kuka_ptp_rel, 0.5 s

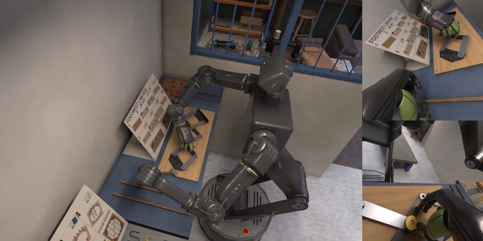R joints 86 16 -101 86 123 -64 -75, 379 46 837, 0 0 -100, -70 72 0, 28, tips 13 28 123, 24 71 125, 7 71 125, -10 40 66, -21 40 59. L joints 43 46 -12 85 -97 101 129, 491 341 918, -1 0 -100, -38 93 0, 18, tips 17 -24 106, 17 -70 108, 6 -43 74, -10 -40 66, -21 -39 60. Torso joints 365. Base. Camera 270 936 1950, 12 -69 -71, -98 -21 4

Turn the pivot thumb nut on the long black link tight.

R: PTP_REL {A1 -0.64, A2 1.94, A3 0.97, A4 -0.02, A5 0.09, A6 -5.07, A7 -6.62}
R: GRIP(34.4)
R: SET_thumb({thumb_x 4.2, thumb_y -2.5, thumb_z 0.5})
L: PTP_REL {A1 -0.16, A2 0.11, A3 0.15, A4 -0.05, A5 0.11, A6 -0.03, A7 -0.18}
L: GRIP(17.8)
SET_base({forward 0.4, left 0.1, turn_left -0.02})
